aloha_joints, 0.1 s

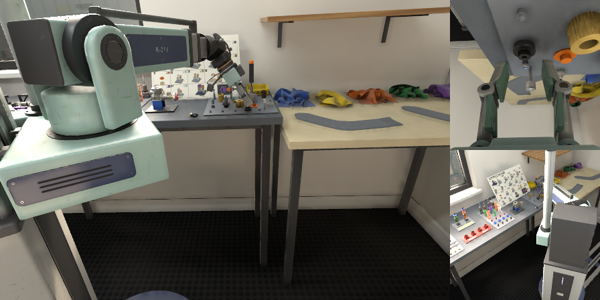R joints -40 86 39 39 -31 -75 74, 570 284 898, 46 -26 -85, 48 88 0, 41. Torso joints 639. Base. Camera 68 -543 1161, 39 81 -44, 89 -45 -5
[-0.691, 1.500, 0.039, 0.039, -0.536, -1.314, 1.284, 0.43, 0.639, 0.000, 0.000, 0.000]

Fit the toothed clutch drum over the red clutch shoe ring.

[-0.689, 1.474, 0.040, 0.040, -0.539, -1.292, 1.296, 0.43, 0.639, 0.000, 0.000, 0.000]
